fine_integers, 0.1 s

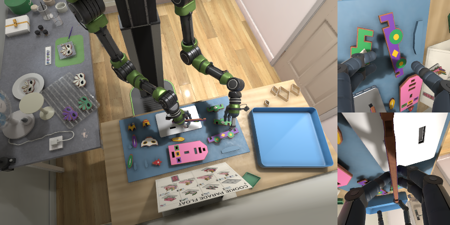R 534 156 100, -2 53 -85, -98 16 13, 6, tips 0 -11 146, 12 12 147, -12 12 147. L 612 376 109, 40 -13 -91, 88 -20 42, 59, tips 0 39 145, 12 -37 147, -12 -38 147. Base. Camera 904 -37 1172, -38 8 -92, 23 97 -1
53384,15611,9963,-17381,21213,6246,597,0,-1133,14598,1152,1173,14691,-1151,1175,14674,61245,37637,10874,21568,17137,3343,5929,0,3889,14515,1151,-3747,14669,-1152,-3751,14675,0,0,0

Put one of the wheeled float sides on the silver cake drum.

53361,13250,9360,-18987,20458,5520,0,0,-599,14392,1151,707,14531,-1151,765,14579,62889,38411,10278,21482,19748,2139,5962,0,3829,14518,1152,-3709,14677,-1152,-3741,14679,5,-11,-4
